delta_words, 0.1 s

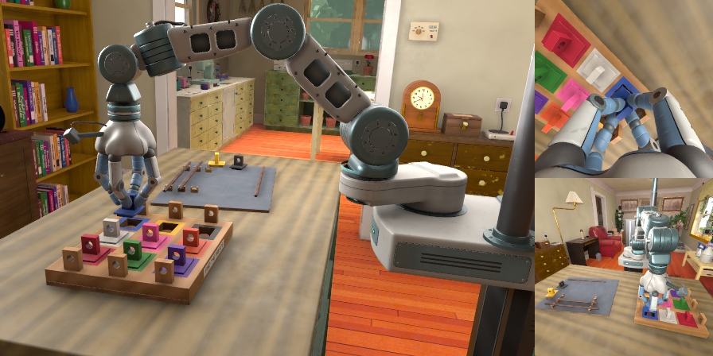R -264 311 841, 0 100 -1, 18 0 98, 0, tips 0 -9 156, 21 0 156, 0 10 156, -20 0 156. Base. Camera 396, 1 29 96, 100 -4 0

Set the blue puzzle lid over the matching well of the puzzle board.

R down 19t499509495i484501492m497484491r518501490 B500500500
